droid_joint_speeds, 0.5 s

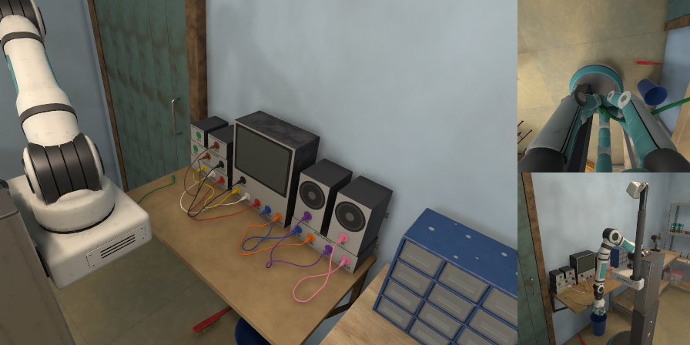R joints -79 47 123 0 10 140, 138 389 49, 0 -1 -100, 47 -88 0, 6, tips 0 -11 145, 8 -3 144, 5 8 144, -6 11 145, -18 -6 145. Torso joints 894. Base. Camera -96 -623 853, 63 55 -55, 69 -72 7

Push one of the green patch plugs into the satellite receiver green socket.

[0.08, -0.08, 0.05, 0.00, 0.03, -0.13, 1.00, 0.000, 0.000, 0.000, 0.000, 0.000, 0.000, 0.000, 0.000, 0.000, -0.001, -0.002, 0.000, 0.000, 0.000, 0.000, 0.000, 0.000, 0.000, 0.000]
